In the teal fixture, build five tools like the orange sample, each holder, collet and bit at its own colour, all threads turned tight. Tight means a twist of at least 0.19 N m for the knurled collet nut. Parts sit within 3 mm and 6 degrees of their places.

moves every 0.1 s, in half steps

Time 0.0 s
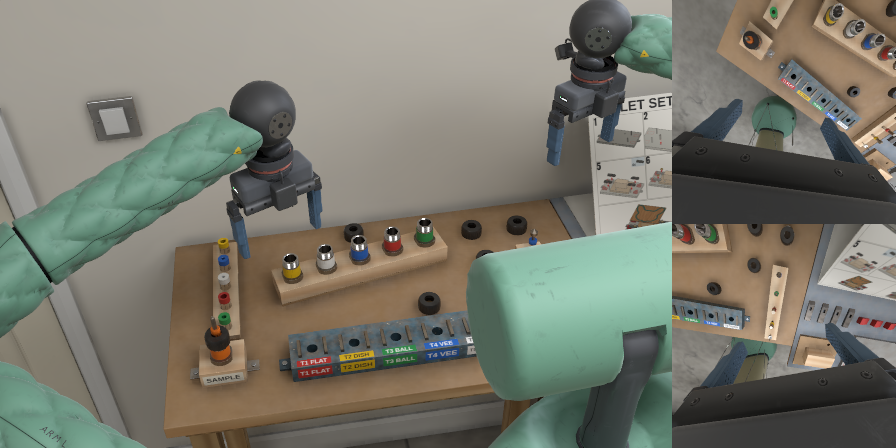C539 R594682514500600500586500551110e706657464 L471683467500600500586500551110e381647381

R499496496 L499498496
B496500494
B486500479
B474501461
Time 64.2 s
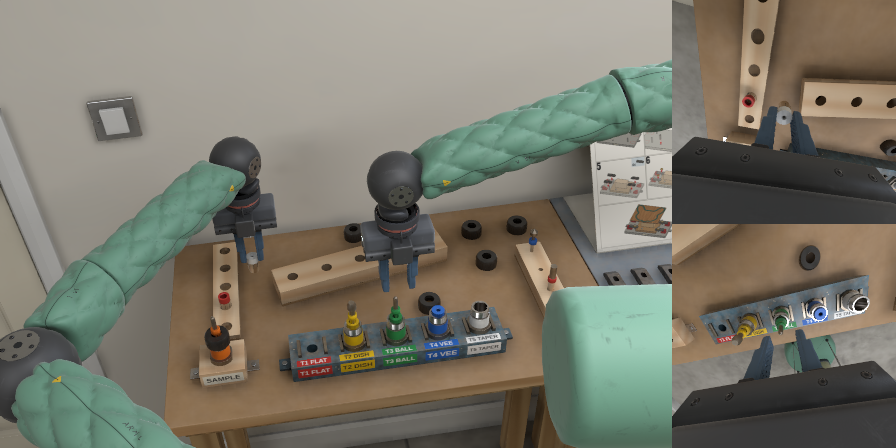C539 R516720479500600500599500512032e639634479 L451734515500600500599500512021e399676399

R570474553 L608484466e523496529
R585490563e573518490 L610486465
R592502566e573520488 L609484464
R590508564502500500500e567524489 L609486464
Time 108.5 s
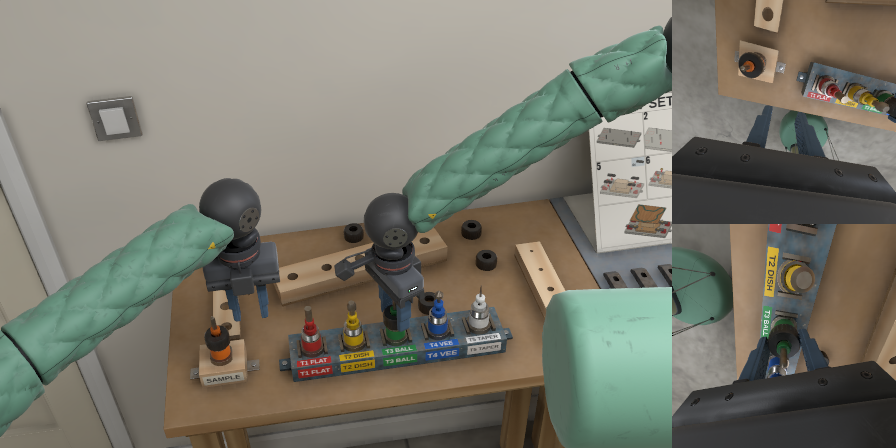C539 R514741478501600500456500590041e619615473 L455719463500600500599500512033e378670363

R502500500500532500500
hold
hold
R504498497502492500500
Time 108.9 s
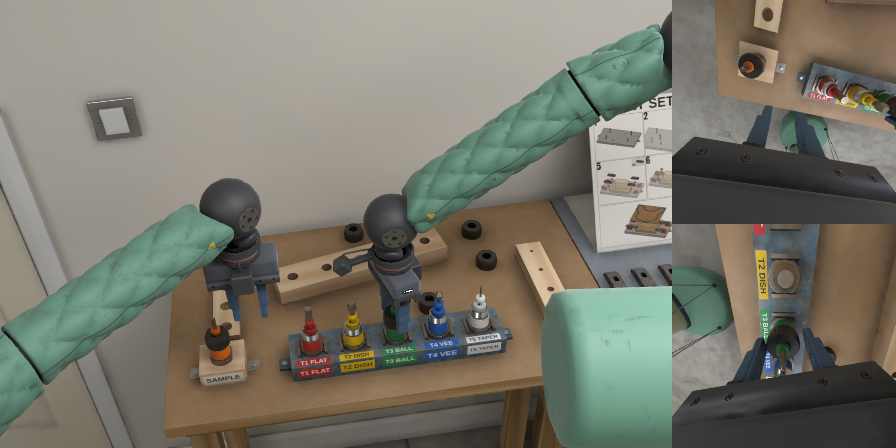C539 R514741478501600500464500593051e618614472 L455719463500600500599500512033e378670363

R504496497500454502500 L504496497
R504496497500410500500e513542520
R504498499500386500500
R502498500500380500500
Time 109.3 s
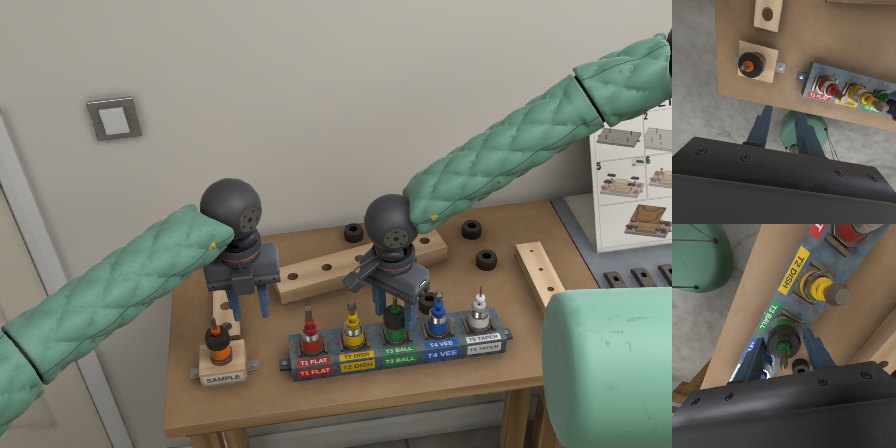C539 R514741478501600500416500554051e621619475 L455719463500600500599500512033e378670363

R502498498500382500500e516550522
R502498498500384500500
R502496498500384500500e509544517
R502498498500384500500
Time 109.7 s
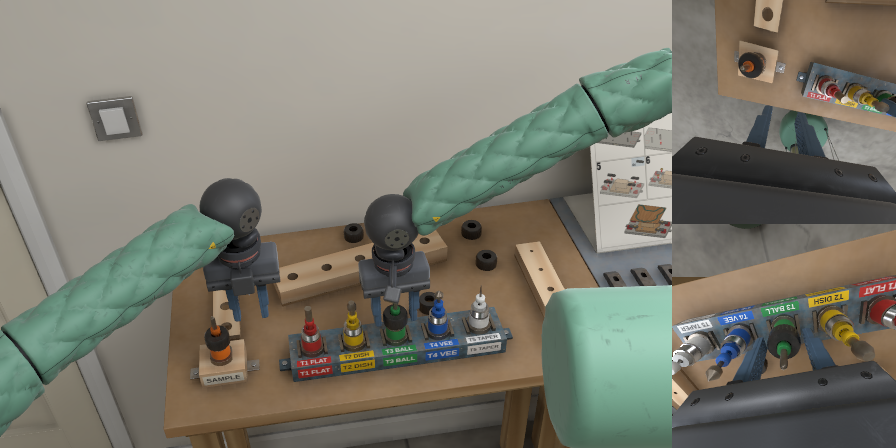C539 R514741478501600500403501474051e626626478 L455719463500600500599500512033e378670363

R502496498500380500500e504538513
R504498499500384500500
R502498500500384500500
R502498500500384500500e502538512
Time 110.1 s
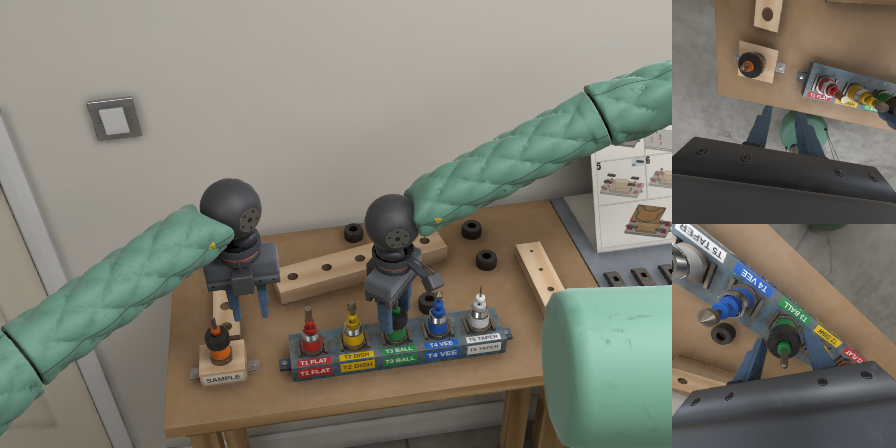C539 R514741478500600501455501411051e629633480 L455719463500600500599500512033e378670363

R502498498500382500500
R502496498500384500500e502534510
R504498497500382498500
R504498499500382498500e499530508
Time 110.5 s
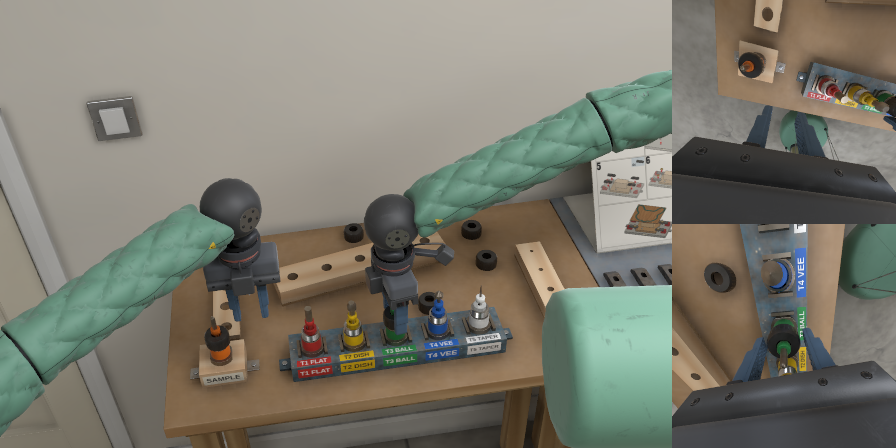C539 R514741478501600501535500406051e631638481 L455719463500600500599500512033e378670363

R502498500498384500500
R502496498498382500500e501530508
R502498498500382500500
R502498498500382500500e497524507
